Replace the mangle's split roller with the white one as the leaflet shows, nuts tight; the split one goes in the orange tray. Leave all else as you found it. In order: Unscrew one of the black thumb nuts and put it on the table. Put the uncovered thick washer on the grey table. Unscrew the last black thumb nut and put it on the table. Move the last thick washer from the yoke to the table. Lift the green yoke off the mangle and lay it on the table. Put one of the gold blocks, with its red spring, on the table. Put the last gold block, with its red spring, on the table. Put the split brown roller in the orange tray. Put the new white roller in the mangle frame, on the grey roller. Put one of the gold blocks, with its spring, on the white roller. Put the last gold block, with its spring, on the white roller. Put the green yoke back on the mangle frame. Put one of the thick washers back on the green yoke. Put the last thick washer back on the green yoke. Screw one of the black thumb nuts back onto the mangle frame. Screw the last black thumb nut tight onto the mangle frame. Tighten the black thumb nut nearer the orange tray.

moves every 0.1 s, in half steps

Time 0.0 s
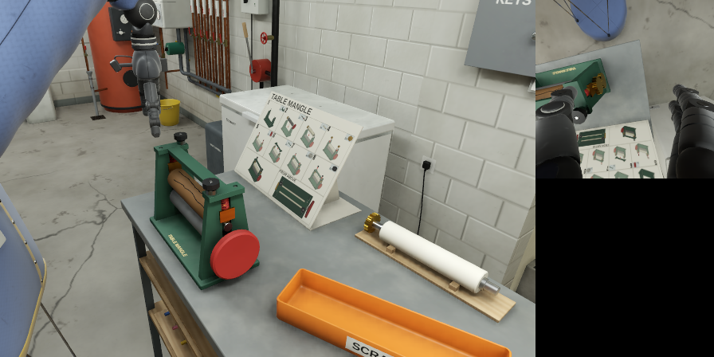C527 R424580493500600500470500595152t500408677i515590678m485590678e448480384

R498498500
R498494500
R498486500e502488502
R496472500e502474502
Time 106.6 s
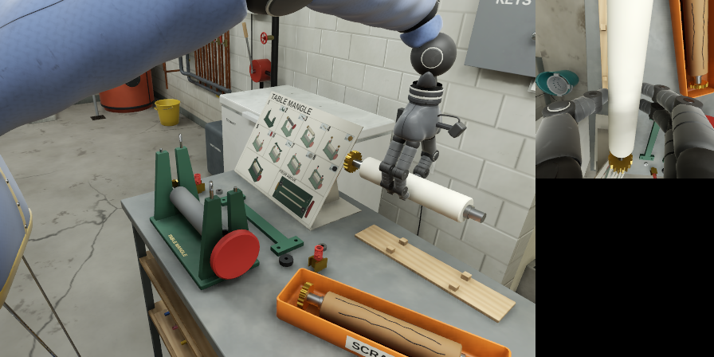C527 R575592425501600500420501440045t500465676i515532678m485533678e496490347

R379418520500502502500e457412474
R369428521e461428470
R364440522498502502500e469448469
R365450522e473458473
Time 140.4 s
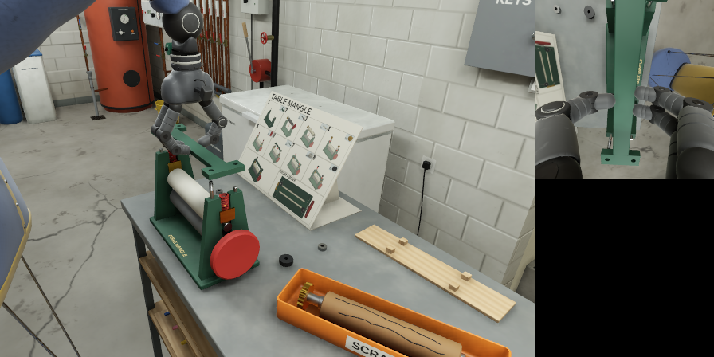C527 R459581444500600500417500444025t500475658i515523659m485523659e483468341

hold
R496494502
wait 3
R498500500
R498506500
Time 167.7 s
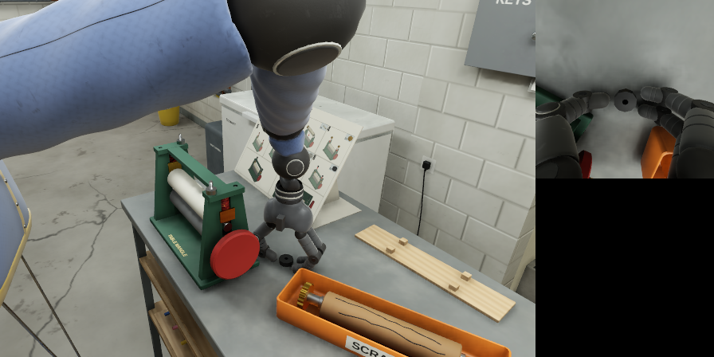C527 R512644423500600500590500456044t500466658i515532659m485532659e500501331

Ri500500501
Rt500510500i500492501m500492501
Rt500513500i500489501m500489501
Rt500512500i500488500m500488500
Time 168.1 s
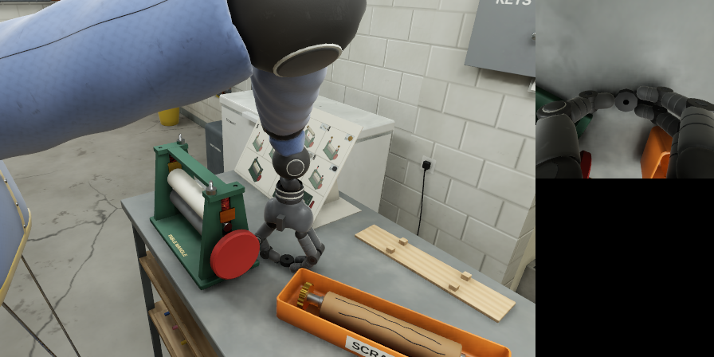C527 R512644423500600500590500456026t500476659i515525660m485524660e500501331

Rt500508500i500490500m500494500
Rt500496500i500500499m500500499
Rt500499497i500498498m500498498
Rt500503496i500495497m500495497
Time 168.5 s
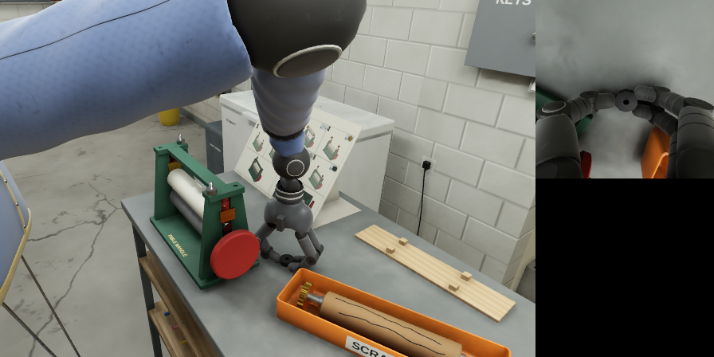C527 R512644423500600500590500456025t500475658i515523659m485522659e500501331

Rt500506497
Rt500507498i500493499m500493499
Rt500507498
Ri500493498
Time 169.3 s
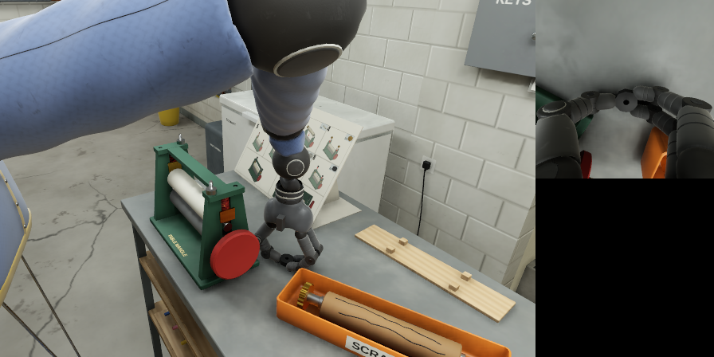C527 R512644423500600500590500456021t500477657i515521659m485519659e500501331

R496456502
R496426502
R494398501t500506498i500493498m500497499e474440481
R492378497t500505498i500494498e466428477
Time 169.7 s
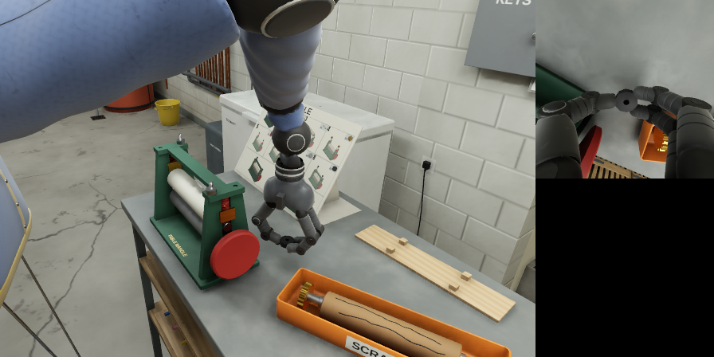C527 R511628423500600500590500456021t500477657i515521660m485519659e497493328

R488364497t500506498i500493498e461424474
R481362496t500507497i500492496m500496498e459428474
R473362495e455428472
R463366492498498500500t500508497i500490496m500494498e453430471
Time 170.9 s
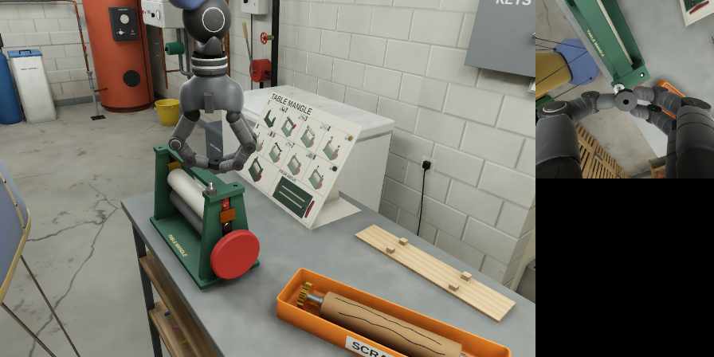C527 R475577412501600500600499501020t500477658i515521660m485518660e470458307

R476532496
R490522501500496502500
hold
R496500498
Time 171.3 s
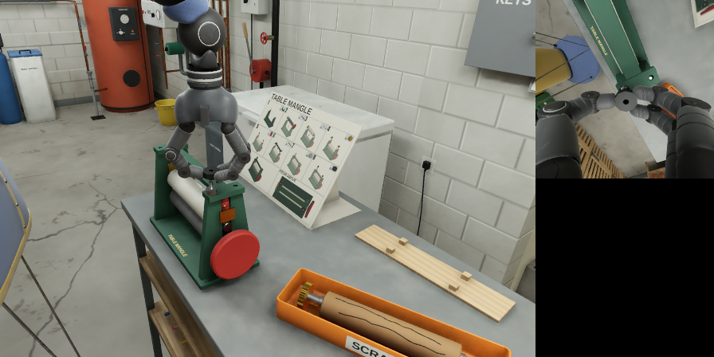C527 R473582411500600500600500506020t500477658i515521660m485518660e472460307

hold
hold
hold
R496498502
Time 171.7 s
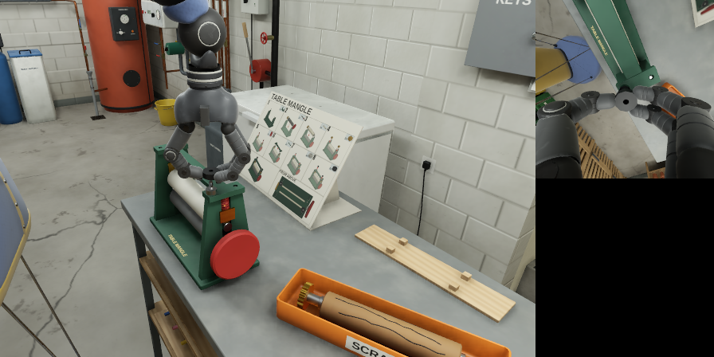C527 R473582411500600500600500506020t500477658i515521660m485518660e472460307

hold
R494498503
hold
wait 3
R496500502
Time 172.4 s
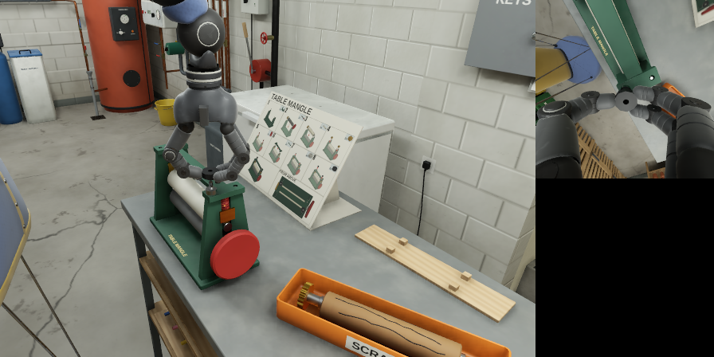C527 R472582411500600500600500506020t500477658i515521660m485518660e472460307

R496504502
R496506500
R498506500
R498506502
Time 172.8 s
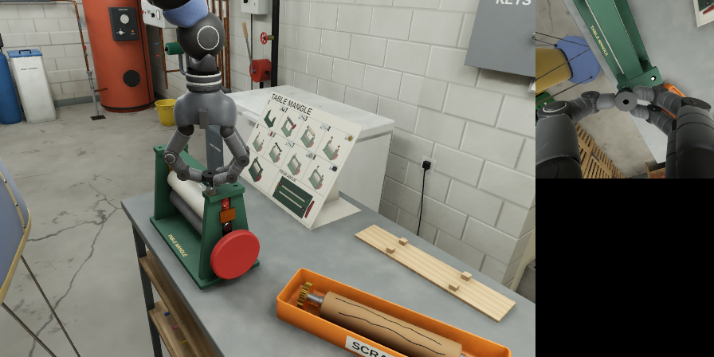C527 R472584411500600500600500506020t500477658i515521660m485518660e473461307

hold
hold
hold
R498498500
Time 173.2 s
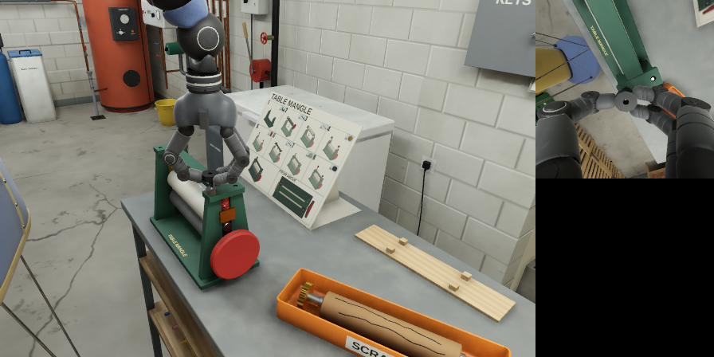C527 R472584411500600500600500506020t500477658i515521660m485518659e473461307

R498492500
R498488502
R496484502
R496482502
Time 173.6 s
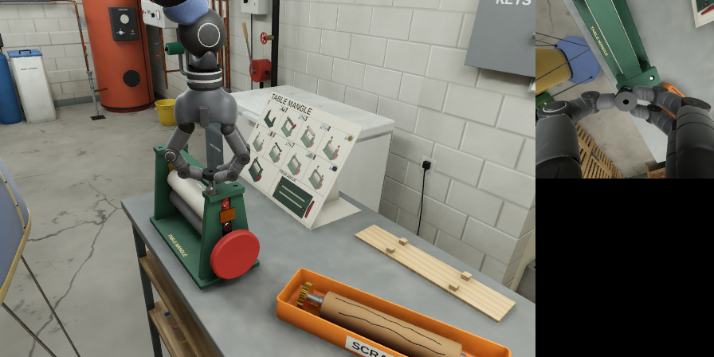C527 R472582411500600500600500506020t500477658i515521660m485518660e473460307

R496484498e491492493
R498486482
R499488466
R499494472
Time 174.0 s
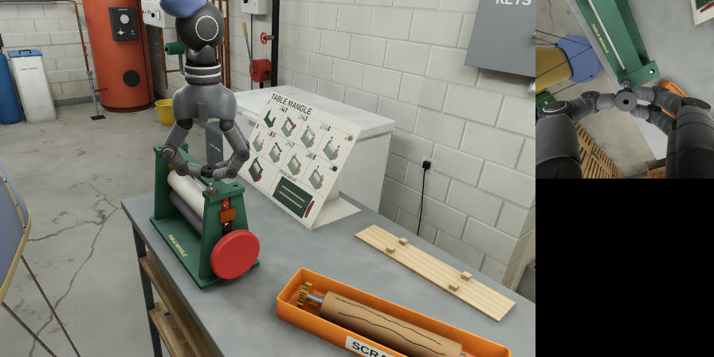C527 R472580407500600500600500506020t500477658i515521660m485518660e470459302

R499498490
R498500504498500500500
hold
hold
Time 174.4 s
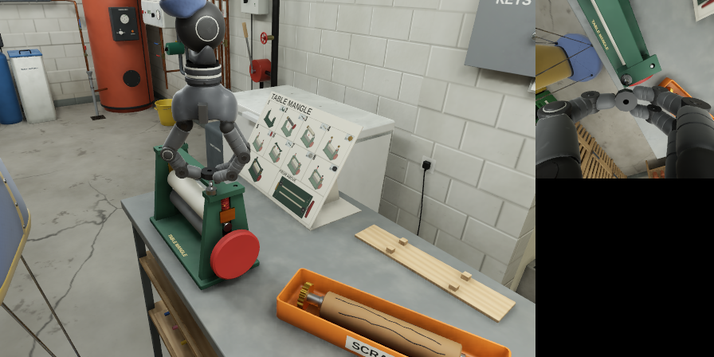C527 R473580406500600500600500506020t500477658i515521660m485518660e470459302

hold
hold
R496498500
hold
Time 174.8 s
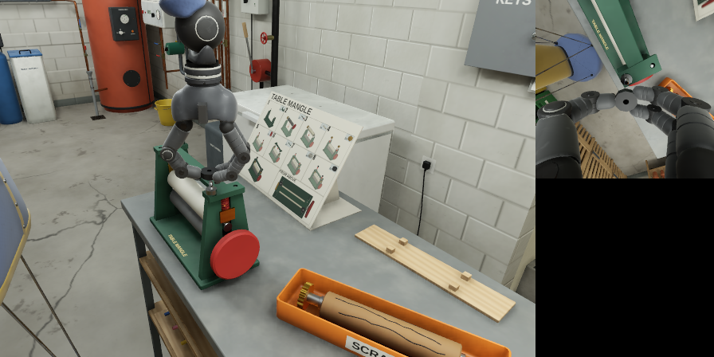C527 R473580406500600500600500506020t500477658i515521660m485518660e470459301

hold
R498498500
hold
hold
hold
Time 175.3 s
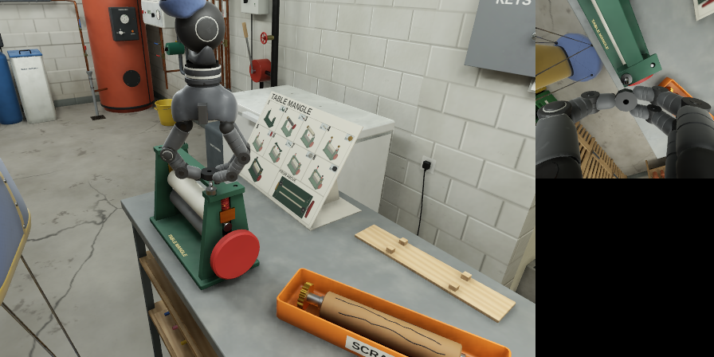C527 R473580406500600500600500506020t500477658i515521660m485518660e470460301

R494498523
R494498539
R495502533
R497506512
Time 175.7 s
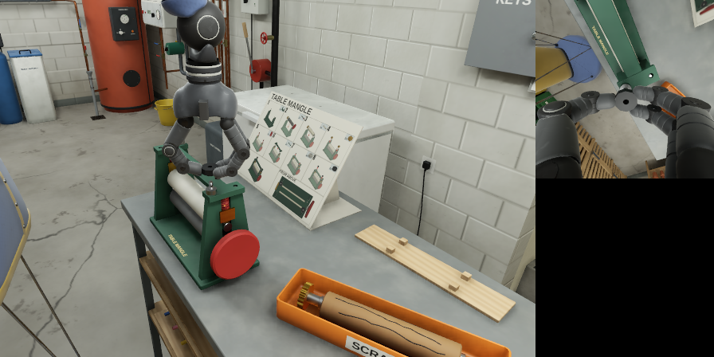C527 R472580411500600500600500506020t500477658i515521660m485518660e472459307

R498508498
hold
R496500500
hold
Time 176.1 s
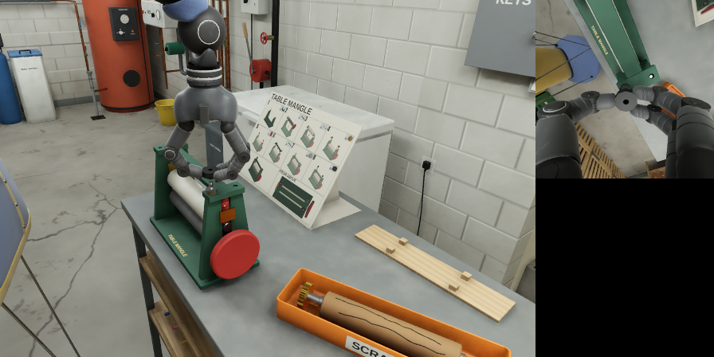C527 R472582411500600500600500506020t500477658i515521660m485518660e472460307

hold
hold
R498502498
R498508498
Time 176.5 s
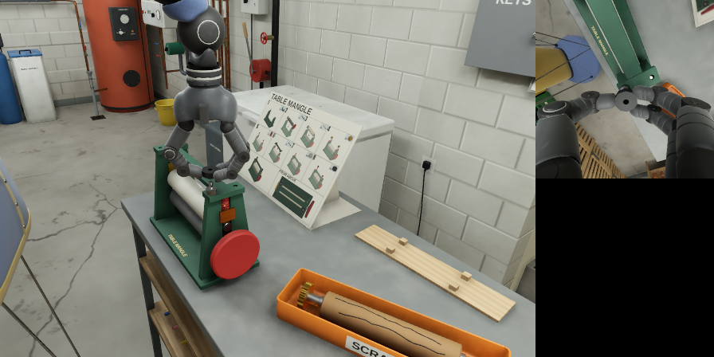C527 R472582411500600500600500506020t500477658i515521660m485518660e472460307

R498510498e504504498
R498508500
R498504502
R496504502
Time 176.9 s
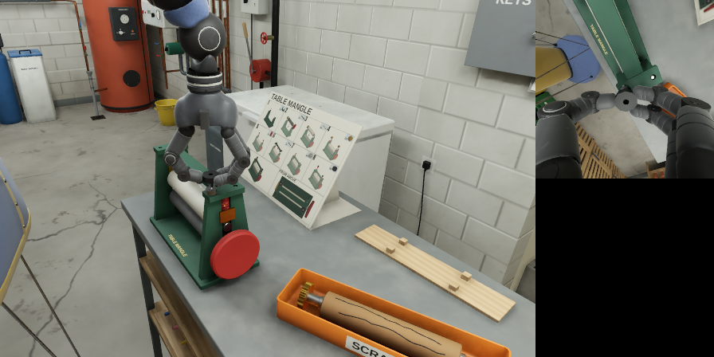C527 R472584410500600500600500506020t500477658i515521660m485518660e473460307

hold
R498500502
hold
hold
Rt500508497i500490495
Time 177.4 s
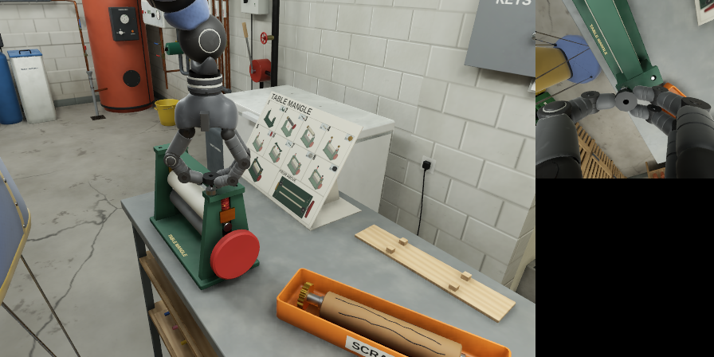C527 R473585410500600500600500506020t500477658i515521660m485518660e473461307

hold
hold
hold
hold
R498500502
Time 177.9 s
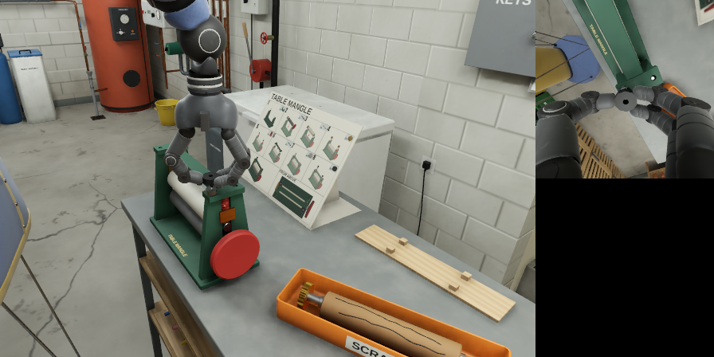C527 R473585410500600500600500506020t500476658i515520660m485518660e473461307

R498504502
R498508502
R498508502500506500500
R496506502500540500500
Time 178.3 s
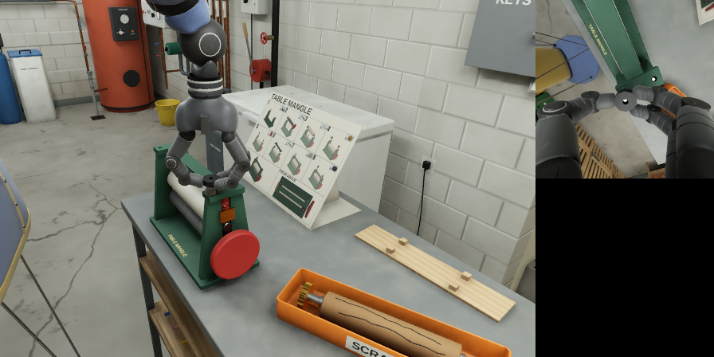C527 R473586411500600500600500505020t500476659i515520660m485518660e474462308

R496502502500576500500e508514495
R498498502500596500500
R498498502500600500500e508514495
R498498502500600500500
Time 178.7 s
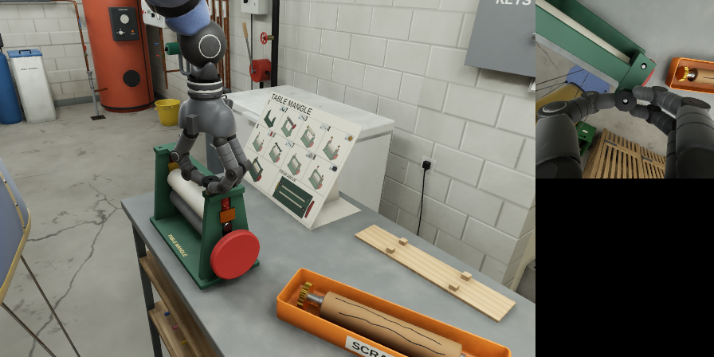C527 R472587411500600500584500446020t500476659i515520659m485518660e476464307

R498498504498598500500
R500498504498598500500e510512499
R500498504500598498500
R500498502500600498500e508512495
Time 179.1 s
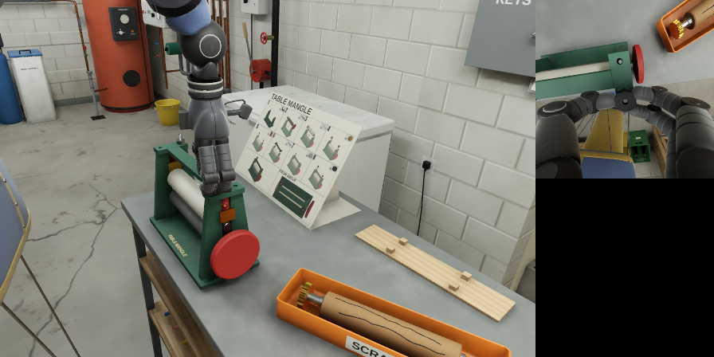C527 R472587411500600500529500404020t500476659i515520660m485518660e478466307

R500498502500592500500
R500498502500560500500
R500498502
hold
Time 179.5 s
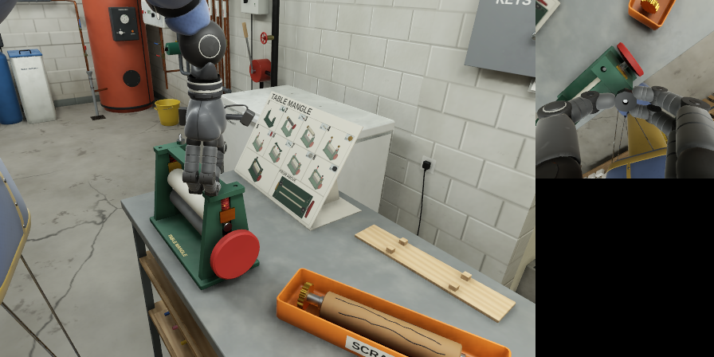C527 R472587411500600501485501401020t500476659i515520659m485518660e479468307

R500498502498500500500
hold
Rt500507497i500494497m500496498
R500496502t500502499i500498499m500498499
R500494502t500499500i500501500m500501500
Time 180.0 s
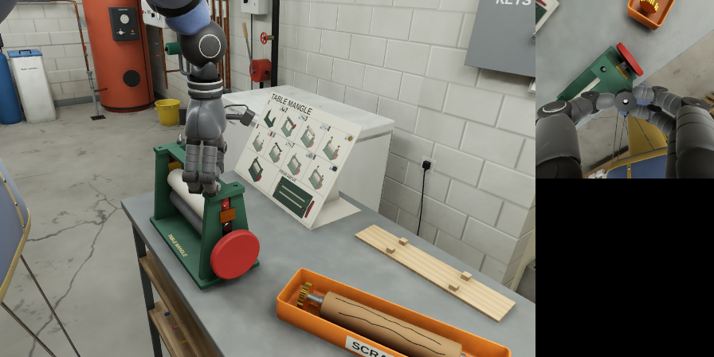C527 R472587411500600500485500401021t500476659i515520660m485519660e479468308

R500492500t500498500i500502500m500502500
R500488498t500497500i500503500m500503500
R497486494t500496500i500504499m500504499
R497484488t500488500i500511500m500514499
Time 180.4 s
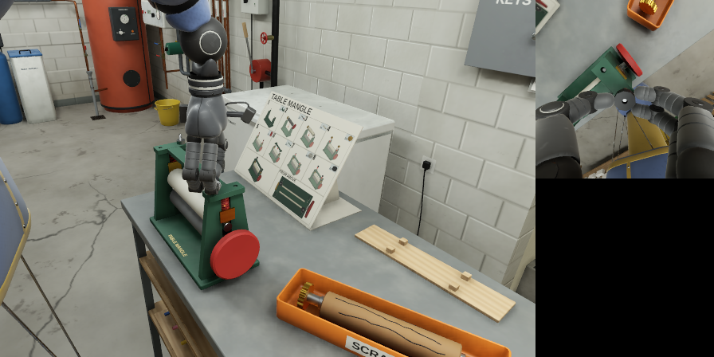C527 R473586411500600500485500401027t500473659i515523660m485522660e478467306

R494486484t500483508i500519512m500523512e489496475
R494490482t500473517i500519516m500521516e489498473
R494494482t500485515i500513513m500512513
R496498484t500495508i500507507m500506507
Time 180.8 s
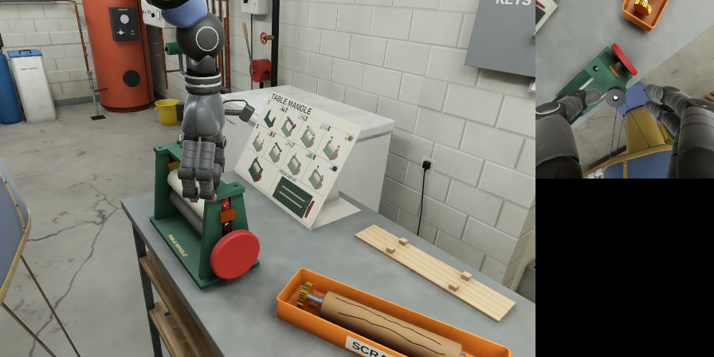C527 R472584407500600500485500401076t500447674i515545674m485546674e476466302

R497498492i500505504m500504504
Rt500503500
Rt500501500m500501501
Rt500499500
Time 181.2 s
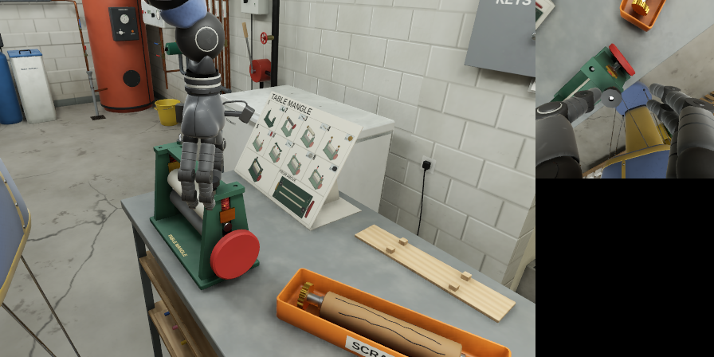C527 R472584406500600500485500401077t500450676i515550678m485550678e476466301

R500498498
R518498480
R534498460
R522498443e487516435
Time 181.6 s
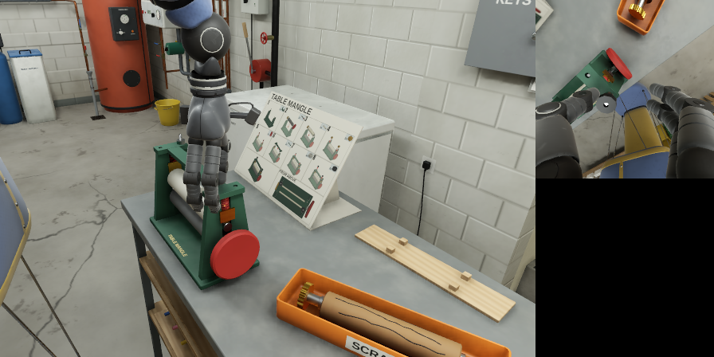C527 R476584402500600500485500401081t500447676i515550678m485550678e475468296

R496498438t500503501e481512432
R463496451e480506446
R443498472t500503500e487502469
R438498504e496492502
